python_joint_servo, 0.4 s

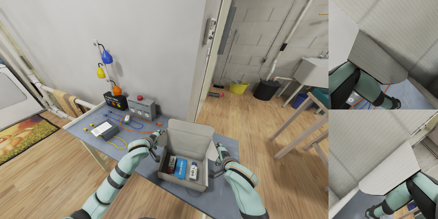R joints 0 12 -12 128 13 -79 44, 442 -217 112, 35 -3 -94, 94 -7 35, 68, tips 13 -1 105, 17 79 106, 3 79 105. L joints 17 13 -24 114 21 -74 40, 494 90 112, 33 -10 -94, -90 26 -35, 67, tips 13 1 104, 18 -79 106, 4 -80 105. Torso joints 285. Base. Camera 124 10 645, 78 9 -62, 11 -99 -1
right.servo_j([0.000, 0.209, -0.201, 2.232, 0.234, -1.373, 0.769])
right.gripper.move(0.068)
right.move_thumb(0.013, -0.001, 0.105)
right.move_index(0.017, 0.079, 0.106)
right.move_middle(0.003, 0.079, 0.105)
left.servo_j([0.290, 0.227, -0.416, 1.983, 0.363, -1.295, 0.706])
left.gripper.move(0.067)
left.move_thumb(0.013, 0.001, 0.104)
left.move_index(0.018, -0.079, 0.106)
left.move_middle(0.004, -0.080, 0.105)
torso.move(0.285)
base.move(0.000, 0.000, 0.000)

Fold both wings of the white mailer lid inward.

right.servo_j([0.015, 0.177, -0.331, 2.236, 0.080, -1.480, 0.956])
right.move_thumb(0.014, -0.002, 0.105)
right.move_index(0.017, 0.080, 0.106)
right.move_middle(0.003, 0.080, 0.105)
left.servo_j([0.290, 0.198, -0.527, 2.009, 0.220, -1.393, 0.904])
left.gripper.move(0.068)
left.move_thumb(0.014, 0.001, 0.105)
